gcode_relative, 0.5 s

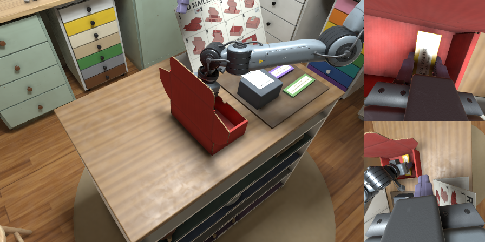R 465 -202 315, 41 25 -88, 6 -97 -25, 0. L 532 -13 51, 24 1 -97, 1 -100 0, 41. Base. Camera 972 489 787, -37 -51 -78, -81 59 0

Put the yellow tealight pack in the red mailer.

T1 G91 G1 X0.0 Y0.0 Z0.0 A0.0 B0.0 C0.0 S0.2
T2 G91 G1 X0.3 Y0.3 Z-26.6 A0.2 B0.2 C0.1 S55.1
